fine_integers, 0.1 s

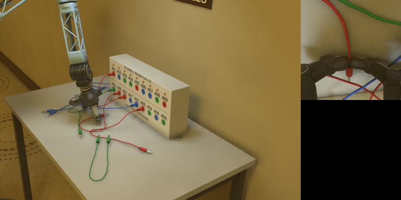R 620 -16 6, 27 5 -96, 4 100 7, 0, tips 0 -15 156, 30 117 163, 0 8 159, -30 110 169. Base. Camera 136 -1589 888, 40 81 -43, 90 -43 3
61975,-1581,562,673,28656,885,0,0,-1500,15602,3034,11731,16267,0,789,15876,-3035,11039,16869,0,0,0

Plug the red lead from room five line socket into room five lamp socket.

59783,-1591,1049,625,28642,817,0,0,-727,15277,3034,10931,16767,0,-363,15163,-3034,10839,16969,19,0,1
